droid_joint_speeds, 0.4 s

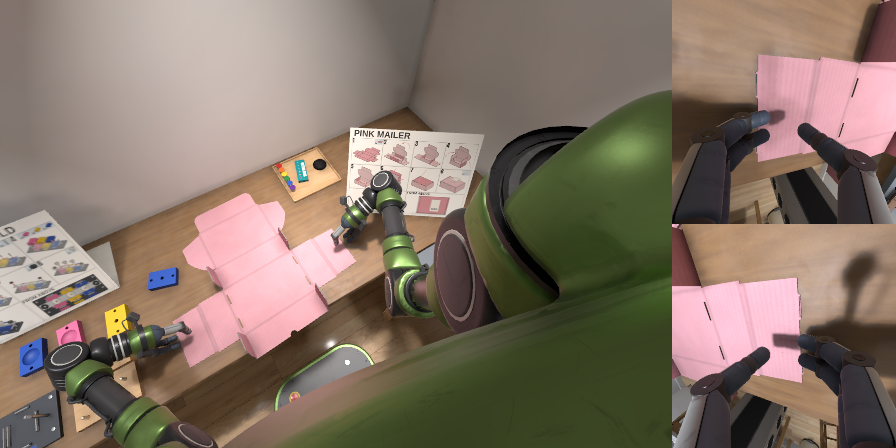R joints 29 8 76 56 -114 68, 449 -279 48, -1 38 -92, 4 -92 -38, 30, tips 0 -24 145, 12 23 147, -12 23 146. L joints 31 3 82 58 -112 71, 426 275 48, 2 -38 -92, 4 -92 38, 30, tips 0 24 145, 12 -23 146, -12 -23 147. Torso joints 726. Base. Camera 89 -35 914, 42 -26 -87, -52 -85 0

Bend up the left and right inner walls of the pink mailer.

[0.01, 0.00, 0.00, 0.00, 0.00, -0.01, 0.76, 0.000, 0.000, 0.000, 0.000, 0.000, 0.000, 0.000, 0.000, 0.000, 0.00, 0.00, 0.00, 0.00, 0.00, -0.01, 0.76, 0.000, 0.000, 0.000, 0.000, 0.000, 0.000, 0.000, 0.000, 0.000, 0.000, 0.000, 0.000, 0.000]
